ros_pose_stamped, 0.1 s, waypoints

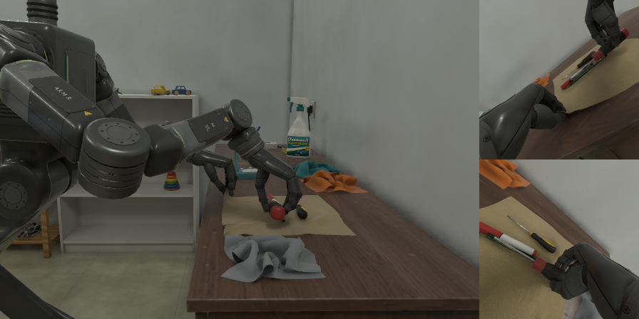R 552 -128 844, 0 0 -100, 100 2 0, 26, tips 15 26 124, 21 67 126, 4 68 125, -13 64 121, -28 65 109. L 447 80 822, 34 -1 -94, -94 1 -34, 0, tips 15 -42 125, 21 -54 127, 3 -48 126, -13 -47 122, -27 -49 110. Base. Camera 429 -964 1108, 5 98 -18, 100 -4 1
right_pose: {position: {x: 0.5518, y: -0.1276, z: 0.8440}, orientation: {x: 0.701, y: 0.713, z: -0.001, w: 0.002}}
right_gripper: {position: 0.0265}
right_thumb: {thumb_x: 0.0151, thumb_y: 0.0262, thumb_z: 0.1245}
right_index: {index_x: 0.0207, index_y: 0.0675, index_z: 0.1256}
right_middle: {middle_x: 0.0036, middle_y: 0.0679, middle_z: 0.1250}
right_ring: {ring_x: -0.0129, ring_y: 0.0643, ring_z: 0.1214}
right_little: {little_x: -0.0280, little_y: 0.0649, little_z: 0.1093}
left_pose: {position: {x: 0.4465, y: 0.0799, z: 0.8224}, orientation: {x: -0.693, y: 0.699, z: -0.126, w: 0.122}}
left_gripper: {position: 0.0000}
left_thumb: {thumb_x: 0.0155, thumb_y: -0.0415, thumb_z: 0.1253}
left_index: {index_x: 0.0214, index_y: -0.0544, index_z: 0.1265}
left_middle: {middle_x: 0.0030, middle_y: -0.0479, middle_z: 0.1257}
left_ring: {ring_x: -0.0128, ring_y: -0.0471, ring_z: 0.1221}
left_little: {little_x: -0.0272, little_y: -0.0490, little_z: 0.1096}
base: {forward: 0.0000, left: 0.0000, turn_left: 0.000}

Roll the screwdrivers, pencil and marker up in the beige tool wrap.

right_pose: {position: {x: 0.5517, y: -0.1278, z: 0.8408}, orientation: {x: 0.701, y: 0.713, z: -0.001, w: 0.002}}
right_gripper: {position: 0.0129}
right_thumb: {thumb_x: 0.0157, thumb_y: 0.0551, thumb_z: 0.1145}
right_index: {index_x: 0.0200, index_y: 0.0512, index_z: 0.1203}
right_middle: {middle_x: 0.0040, middle_y: 0.0618, middle_z: 0.1226}
right_ring: {ring_x: -0.0124, ring_y: 0.0609, ring_z: 0.1211}
right_little: {little_x: -0.0279, little_y: 0.0655, little_z: 0.1093}
left_pose: {position: {x: 0.4462, y: 0.0799, z: 0.8228}, orientation: {x: -0.693, y: 0.700, z: -0.122, w: 0.120}}
left_thumb: {thumb_x: 0.0168, thumb_y: -0.0643, thumb_z: 0.1159}
left_index: {index_x: 0.0197, index_y: -0.0397, index_z: 0.1203}
left_middle: {middle_x: 0.0044, middle_y: -0.0410, middle_z: 0.1219}
left_ring: {ring_x: -0.0128, ring_y: -0.0479, ring_z: 0.1221}
left_little: {little_x: -0.0275, little_y: -0.0494, little_z: 0.1096}
base: {forward: 0.0002, left: 0.0003, turn_left: 0.000}
